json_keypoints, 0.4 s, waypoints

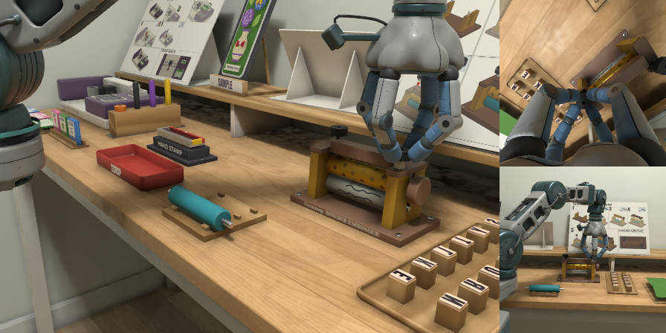R 606 -373 123, 0 0 -100, 100 -4 0, 22, tips 0 -20 156, 22 0 157, 0 21 156, -19 0 156. Base. Camera 87 -639 280, 65 69 -32, 73 -69 1
{"arm": {"points": [605.9, -372.6, 243.2, 585.1, -371.9, 123.2, 626.8, -373.6, 123.2], "thumb": [0.0, -20.0, 156.2], "index": [22.2, 0.0, 156.5], "middle": [0.0, 20.7, 155.6], "ring": [-18.8, 0.0, 155.7]}, "base": [0.0, 0.0, 0.000]}

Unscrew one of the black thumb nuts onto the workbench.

{"arm": {"points": [607.4, -368.9, 247.0, 594.7, -371.4, 127.0, 620.3, -364.5, 127.1], "thumb": [0.0, -8.4, 150.4], "index": [0.7, -1.0, 144.8], "middle": [2.0, 1.9, 145.7], "ring": [-2.3, -1.0, 146.4]}}
